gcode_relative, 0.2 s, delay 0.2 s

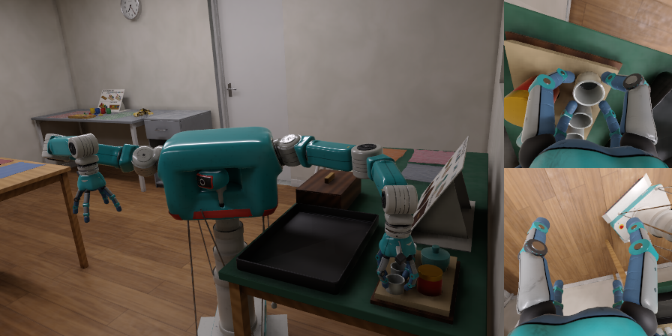R 306 -374 178, 0 0 -100, 0 100 0, 126, tips 0 -73 123, 72 0 123, 0 72 123, -72 0 123. L 577 499 59, 1 -1 -100, 54 -84 1, 55, tips 0 34 123, 34 0 124, 0 -34 123, -34 0 123. Base. Camera 1429 224 635, -95 -7 -29, -5 100 -8

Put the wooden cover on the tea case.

T2 G91 G1 X-21.1 Y-13.1 Z28.0 A0.0 B0.0 C-2.2 S62.1
